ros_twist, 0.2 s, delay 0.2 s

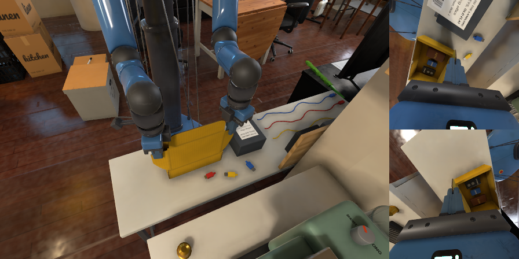R 552 -206 177, 0 0 -100, -96 28 0, 2. L 548 50 177, 0 0 -100, 95 30 0, 2. Base. Camera 884 -230 683, -58 25 -77, 38 93 2

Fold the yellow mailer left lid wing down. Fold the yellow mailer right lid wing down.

right_twist: {linear: {x: -0.031, y: 0.021, z: 0.000}, angular: {x: 0.02, y: -0.02, z: -1.01}}
right_gripper: {position: 0.004}
left_twist: {linear: {x: -0.028, y: -0.021, z: 0.000}, angular: {x: -0.01, y: -0.03, z: 1.04}}
left_gripper: {position: 0.004}
cmd_vel: {linear: {x: 0.000, y: 0.000}, angular: {z: 0.00}}
